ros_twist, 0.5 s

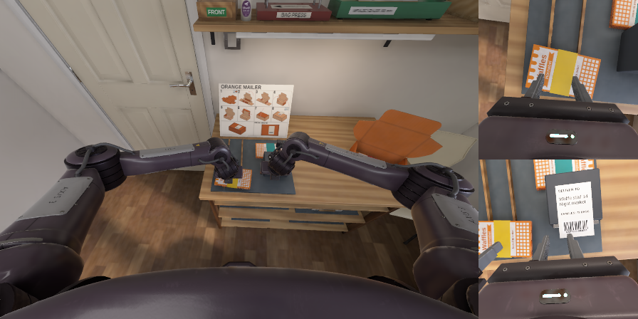R 531 -143 110, 43 -2 -90, -6 -100 0, 35. L 534 40 79, 44 -1 -90, -2 -100 0, 55. Base. Head 0 52. Camera 132 -2 707, 62 0 -79, 0 -100 0

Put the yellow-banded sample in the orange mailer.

right_twist: {linear: {x: 0.009, y: 0.058, z: 0.000}, angular: {x: 0.00, y: -0.02, z: 0.05}}
right_gripper: {position: 0.035}
left_twist: {linear: {x: 0.009, y: 0.188, z: 0.055}, angular: {x: 0.00, y: 0.00, z: 0.00}}
left_gripper: {position: 0.035}
cmd_vel: {linear: {x: 0.000, y: 0.000}, angular: {z: 0.000}}
head: {pan: 0.00, tilt: 0.00}
